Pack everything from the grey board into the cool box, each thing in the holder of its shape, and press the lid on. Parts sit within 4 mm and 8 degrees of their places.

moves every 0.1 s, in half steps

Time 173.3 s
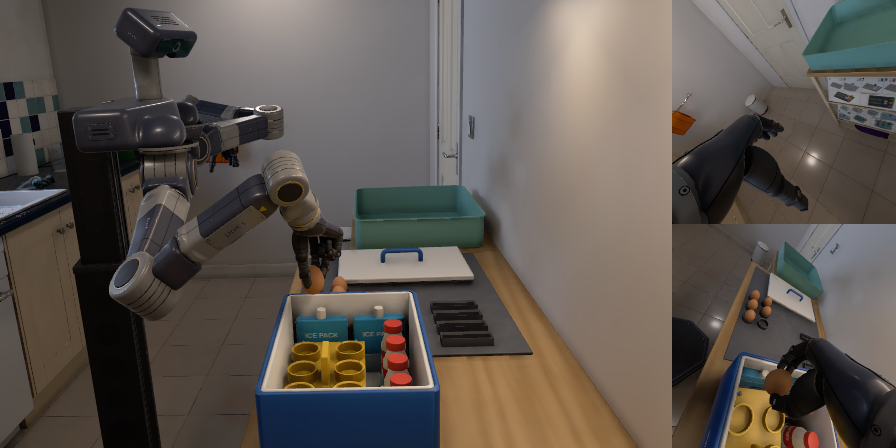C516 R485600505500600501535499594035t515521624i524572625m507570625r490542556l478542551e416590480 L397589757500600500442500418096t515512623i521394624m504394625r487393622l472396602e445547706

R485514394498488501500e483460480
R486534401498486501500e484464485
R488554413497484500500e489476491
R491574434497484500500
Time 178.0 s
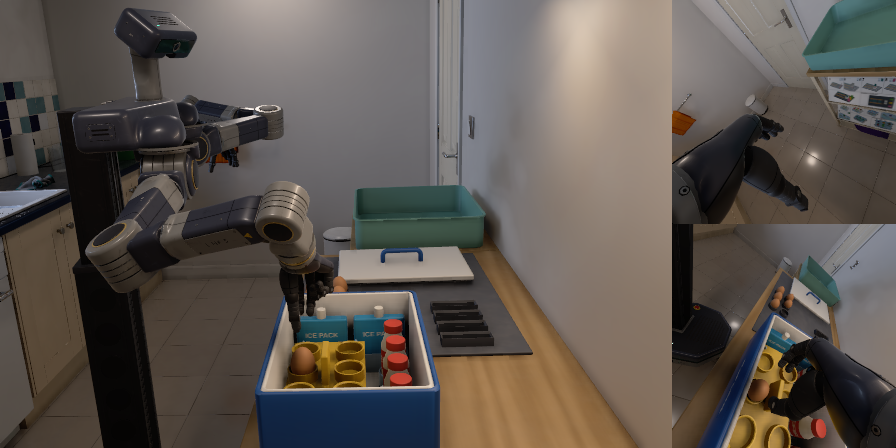C516 R481606478500600500517500599046t515516625i524578625m507578626r490540566l479539559e412576475 L397589757500600500442500418096t515512623i521394624m504394625r487393622l472396602e445547706

hold
hold
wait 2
Re493480495
R498498501e489460491
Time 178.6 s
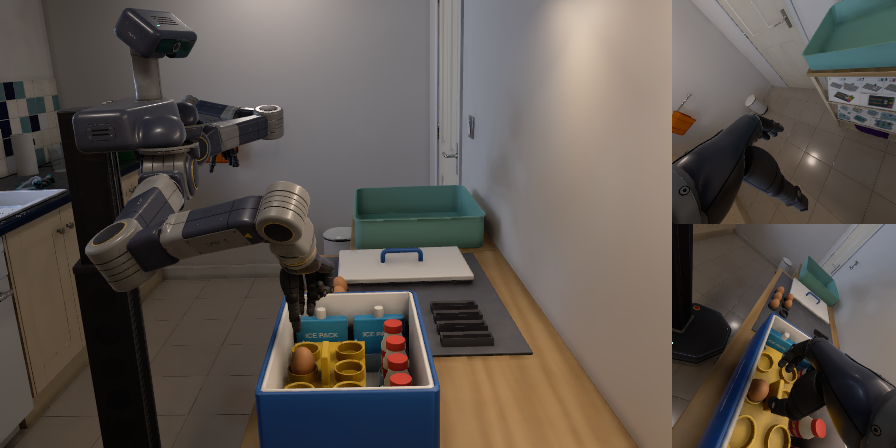C516 R481606478500600500517500599046t515516625i524578625m507578626r490540566l479539559e412574474 L397588757500600500442500418096t515512623i521394624m504394625r487393622l472396602e445547706

Re487452491
Re486456493
R497498500500500500500e493464495
hold
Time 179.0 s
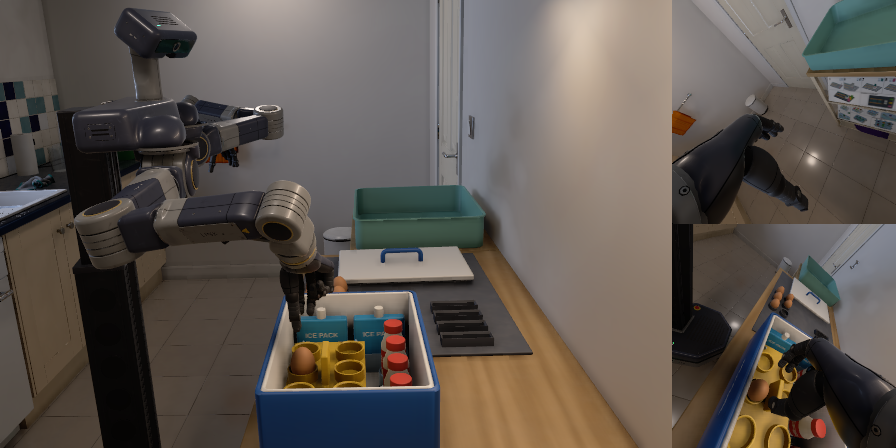C516 R481606478500600500517500599046t515516625i524578625m507578626r490540566l479539559e410565473 L396589757500600500442500418096t515512623i521394624m504394625r487393622l472396602e445547706

hold
hold
R498488507500502500500t500497500i500502500m500503500
R499474520500504500500
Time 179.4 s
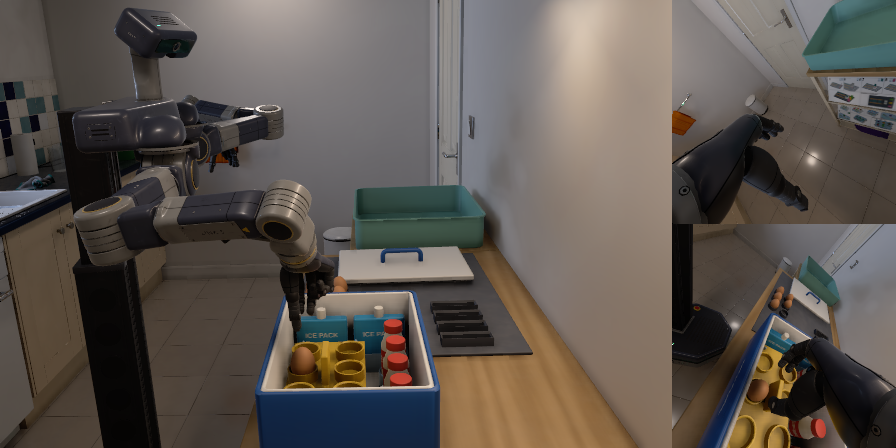C516 R481605478500600500517500598046t515516625i524578625m507578626r490540566l479539559e409564473 L397589757500600500442500418096t515512623i521394624m504394625r487393622l472396602e445547706

R502472548500508500500i500502500
R506480577500510500500e487500500
R507494597500508500500e490504501
R507506605502506499500e493508501
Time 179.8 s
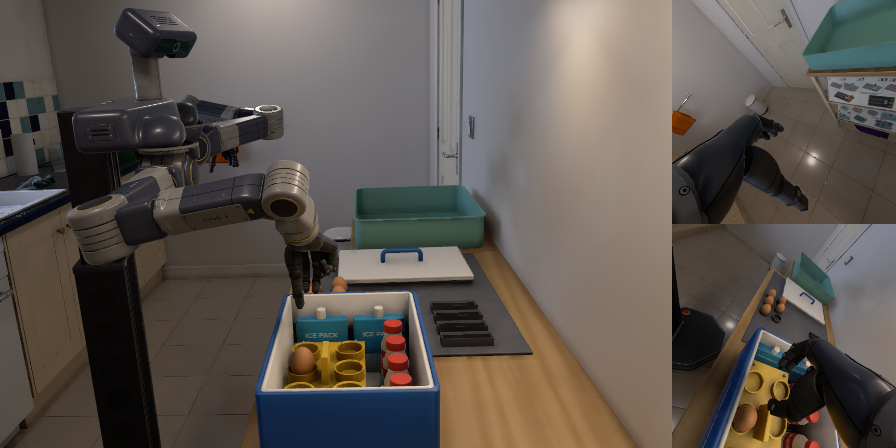C516 R483601493499600500523500597051t515514625i524580625m507580626r490540566l479539559e407564473 L396589757500600500443500418096t515512623i521394624m504394625r487393622l472396602e445548706

R506514608502506499500e501512502
R508516607502508499500e510518502
R509518608502508499500e517514501
R509520608502508499500e527508501
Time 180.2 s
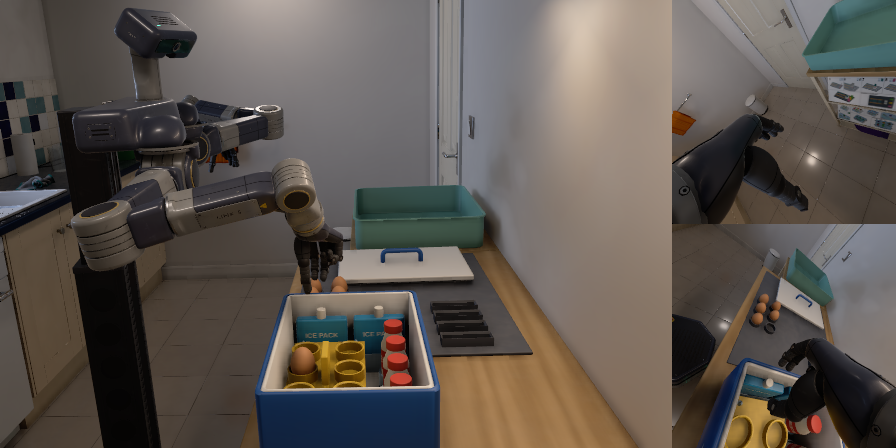C516 R485605517499600500529500596051t515514625i524580625m507580626r490540566l479539559e409566473 L397589757500600500442500418096t515512623i521394624m504394625r487393622l472396602e445547706

R508518607502508499500e535506501
R508518607502508499500e544504502
R508518607500506497500e552500502
R508518607502506499500e568498508
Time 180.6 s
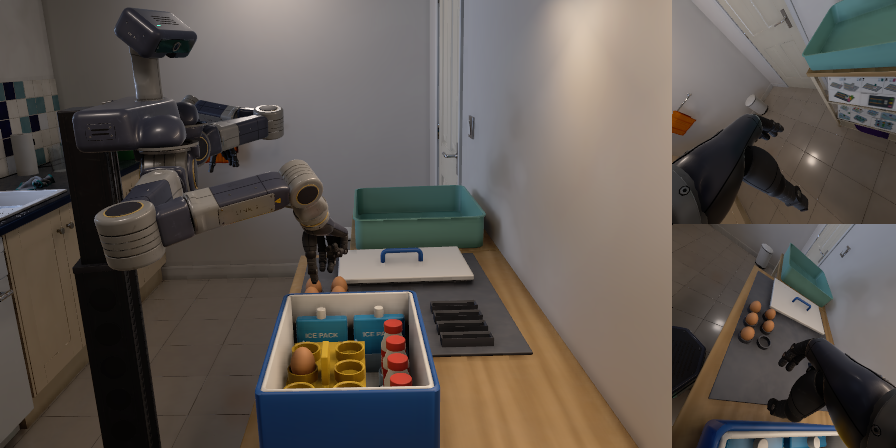C516 R487608538500600500533500594052t515514625i524580625m507580626r490540566l479539559e418567473 L397589757500600500442500418096t515512623i521394624m504394625r487393622l472396602e445547706

R511518607502508499500e574496510
R511518607502508499500e587488518
R508518607502508499500
R508518607500508497500
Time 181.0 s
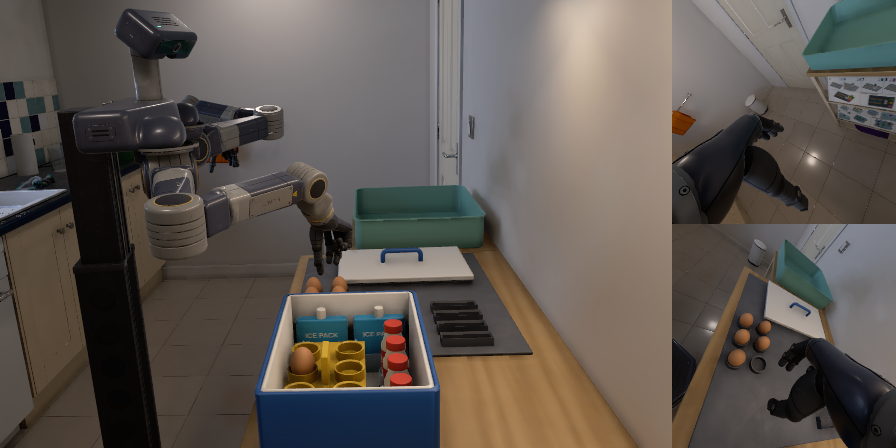C516 R490613564499600500539500592052t515514625i524580625m507580626r490540566l479539559e437564477 L397589757500600500442500418096t515512623i521394624m504394625r487393622l472396602e445548706

R508518607500508497500
R509520606500506500500
R511524604500506500500e600500567
R511526604502506499500e593506580
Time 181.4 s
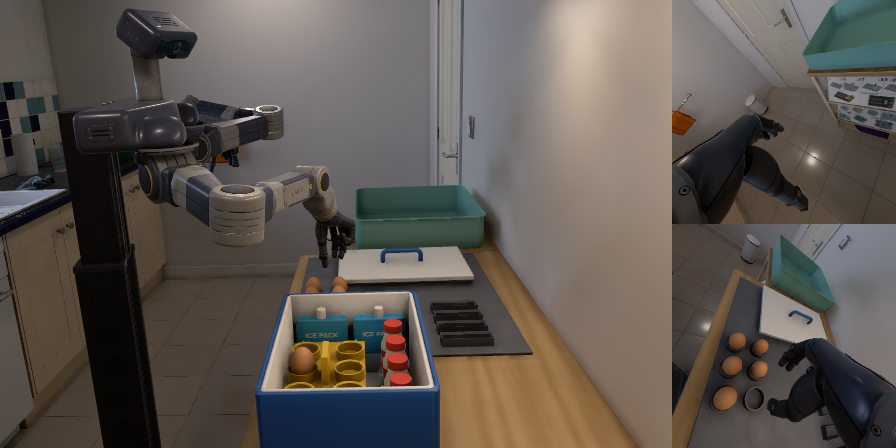C516 R492618587499600500543500590052t515514625i524580625m507580626r490540566l479539559e459564489 L397589757500600500442500418096t515512623i521394624m504394625r487393622l472396602e444547706

R510530603500508497500e584518588
R510538600500508497500e573526590
R509550590502510499500
R507558576502510499500
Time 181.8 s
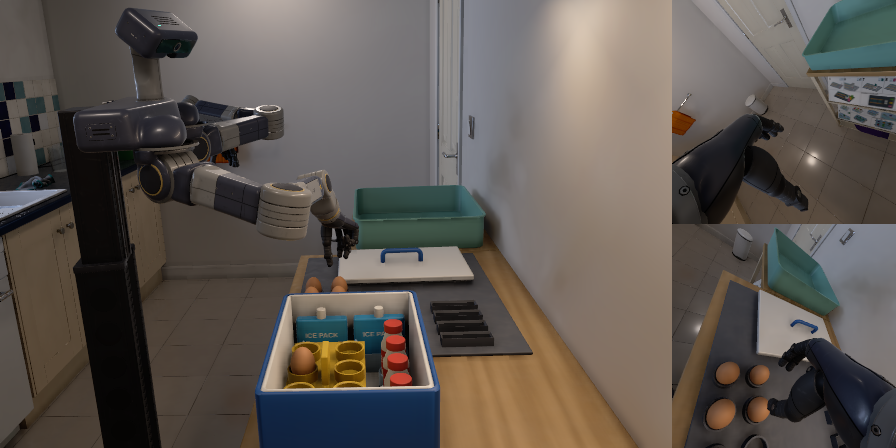C516 R495626609499600500549500587052t515514625i524580625m507580626r490540566l479539559e475569508 L397589758500600500442500418096t515512623i521394624m504394625r487393622l472396602e444547706

R505554546500510497500
R503540519500508497500
R501522502
hold
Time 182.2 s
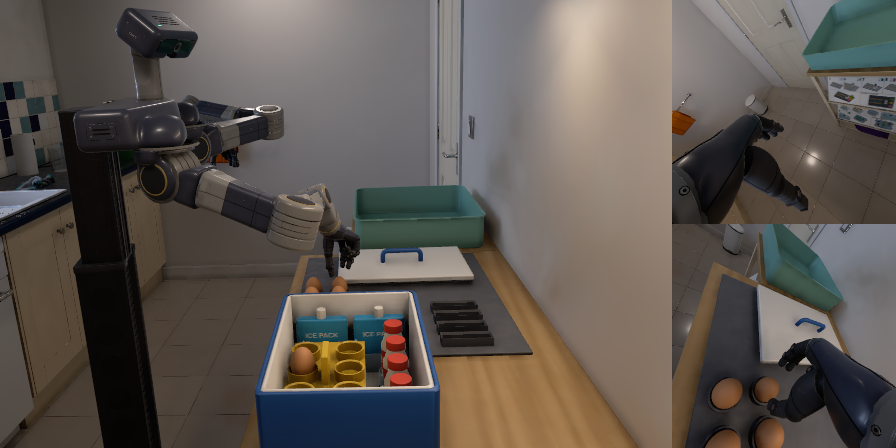C516 R495635616500600500553500585052t515514625i524580625m507580626r490540566l479539559e477576515 L397589758500600500442500418096t515512623i521394624m504394625r487393622l472396602e444547706

hold
hold
hold
hold
R499500496
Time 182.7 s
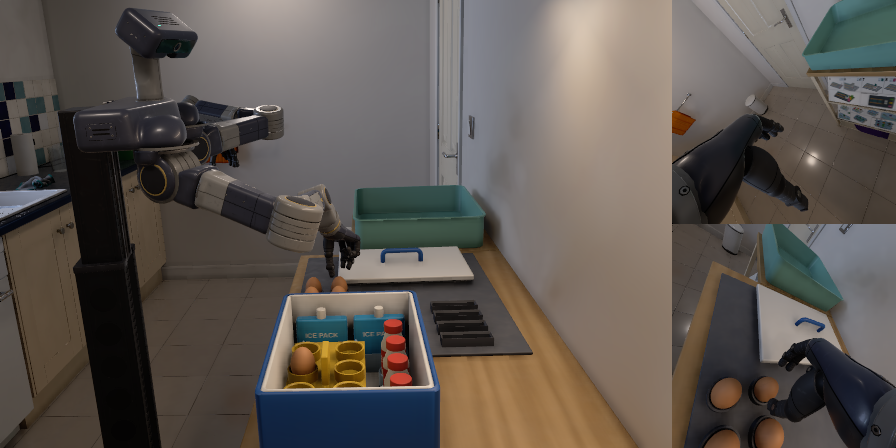C516 R496635616500600500553500585052t515514625i524580625m507580626r490540566l479539559e477576515 L397589758500600500442500418096t515512623i521394624m504394625r487393622l472396602e444547706

hold
hold
hold
R499510496
R498522494e498506501
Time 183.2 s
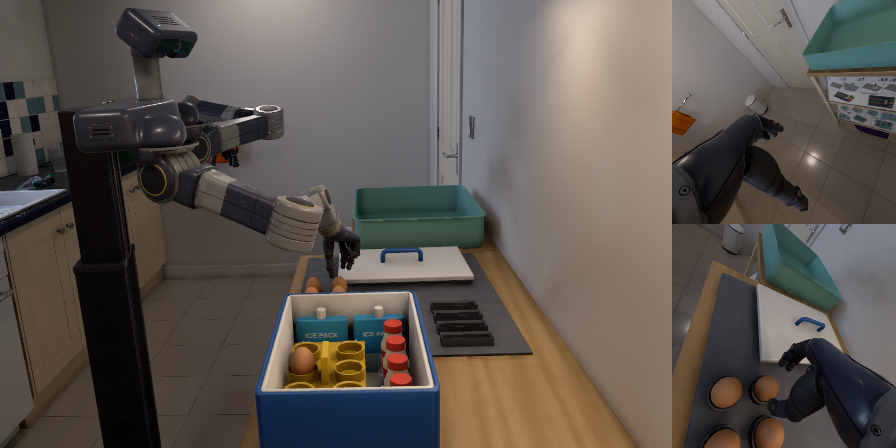C516 R496636616501600500553500585052t515514625i524580625m507580626r490540566l479539559e477577515 L396589758500600500442500418096t515512623i521394624m504394625r487393622l472396602e444547706

R499534496
R499538498t500505500i500496500m500495500
R496536498t500506500i500495500m500494500
R497528497i500495500
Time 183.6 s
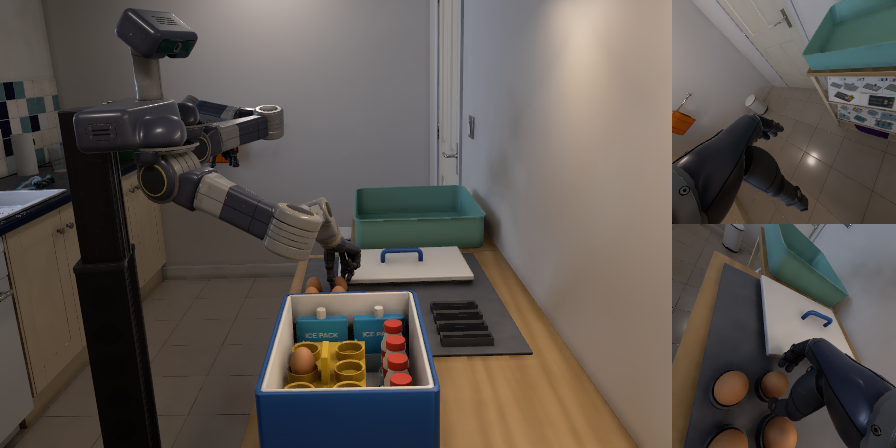C516 R495644615500600500553500585045t515517625i524577625m507577626r490540566l479539559e476581515 L397589757500600500442500418096t515512623i521394624m504394625r487393622l472396602e444547706

R497514497500500500500t500505500i500495500m500494500
R497504497t500504500i500495500m500494500
R499500498t500501500i500495500m500494500
Ri500499500m500499500
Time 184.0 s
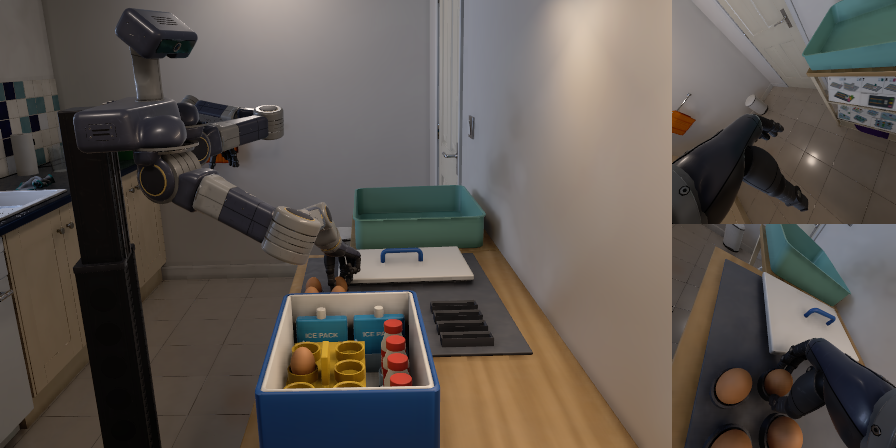C516 R495646615500600500553500585037t515520625i524572626m507571626r490540566l479539559e475582515 L396589757500600500442500418096t515512623i521394624m504394625r487393622l472396602e444547706

Rt500506499i499498500m500498499r500500499
Rt501511498i499497499m500496498r500500497l500500498
Rt501514498i499495499m499494498l501500497
Rr500500497
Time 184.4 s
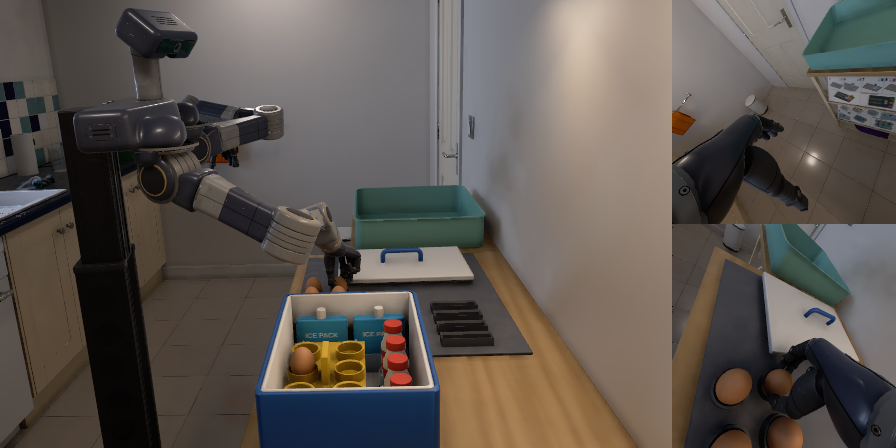C516 R495646615500600500553500585035t515521624i524571626m507571625r490540564l478539558e475582515 L396589757500600500442500418096t515512623i521394624m504394625r487393622l472396602e444547706

R499496498t501513498i500494499m500494498r500500497l501501497
R499482498
R499462493r500500497l500500498
R499438474r500500497l500500498e501456473
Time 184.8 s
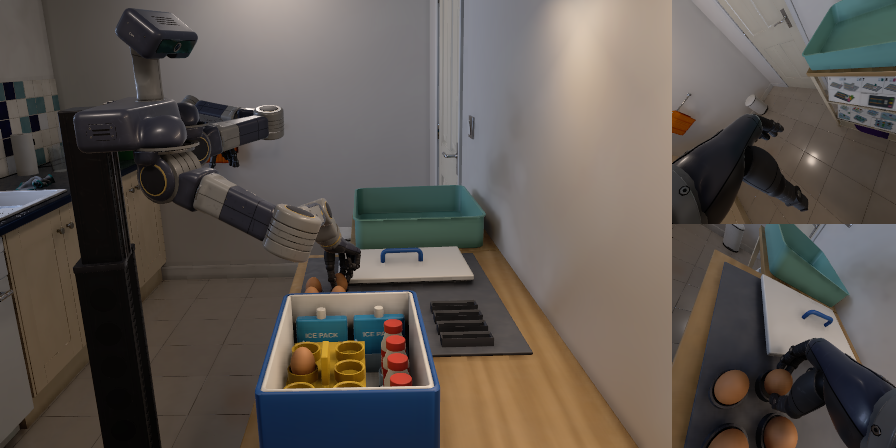C516 R496642615500600500553500585035t515521625i524571626m507571625r490540561l479540555e476580515 L397589758500600500442500418096t515512623i521394624m504394625r487393622l472396602e444547706

R501422452e492442454
R502424426r500501497l500501498e474442433
R502434411e457448423
R503444400e441454416
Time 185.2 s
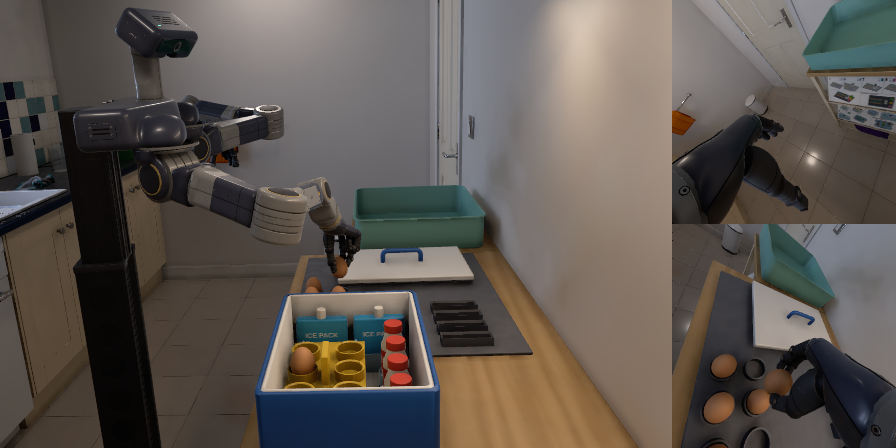C516 R496626601501600500553500585035t515521625i524571626m507571625r491541557l479541552e470568501 L396589757500600500442500418096t515512623i521394624m504394625r487393622l472396602e444547706

R503450397r499501499l500501499e428462417
R503456394e420466426
R503460394
R505464393t500512497r500501499l500500499
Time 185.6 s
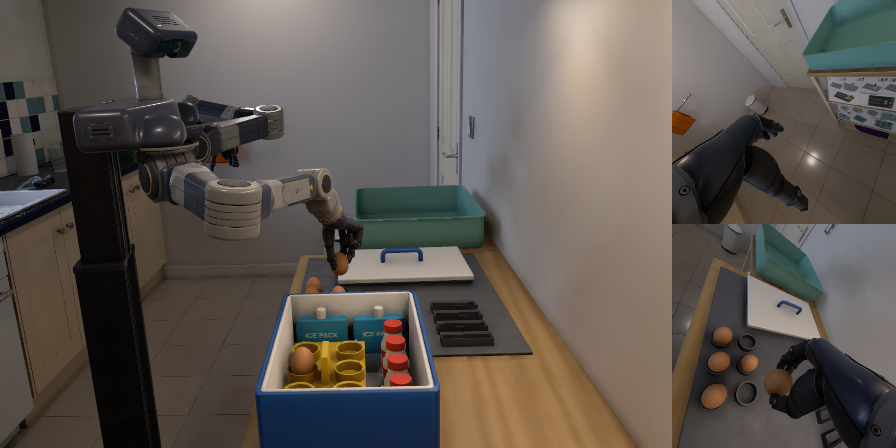C516 R497617578501600500553499585035t515521625i524571626m507571625r490542557l478542551e452561484 L397589757500600500442500418096t515512623i521394624m504394625r487393622l472396602e444547706

R504466391
R505468390e416494464
R505468390e421500473
R504468391e428506481
